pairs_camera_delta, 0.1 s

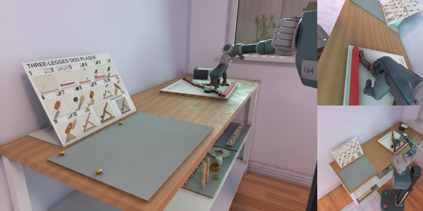R 359 -104 1388, 12 92 38, -84 30 -46, 11, tips 17 28 107, 18 64 106, 6 43 74, -10 40 66, -21 39 59. Base. Camera 368, 0 -95 -31

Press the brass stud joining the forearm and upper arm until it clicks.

position x=+2 y=+10 z=+4 rotation rx=+0.1 ry=+0.1 rz=-0.6 grip=+1 thumb thumb_x=+0 thumb_y=+0 thumb_z=+0 index index_x=-1 index_y=+1 index_z=+1 middle middle_x=+0 middle_y=+0 middle_z=+0 ring ring_x=+0 ring_y=+0 ring_z=-1 little little_x=+0 little_y=+0 little_z=+0 | base forward=+0 left=+0 turn_left=+0.0
